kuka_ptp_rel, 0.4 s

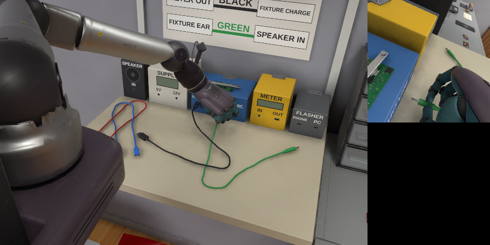R joints -36 93 -69 88 63 35 71, 594 -177 27, 28 -4 -96, -17 -99 0, 0, tips 18 35 106, 20 54 108, 7 45 63, -10 43 56, -22 42 51. Torso joints 813. Base. Camera -256 -306 579, 80 23 -55, 28 -96 1

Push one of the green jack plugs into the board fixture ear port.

PTP_REL {A1 0.77, A2 1.21, A3 -1.22, A4 -3.14, A5 -1.52, A6 2.11, A7 2.40}
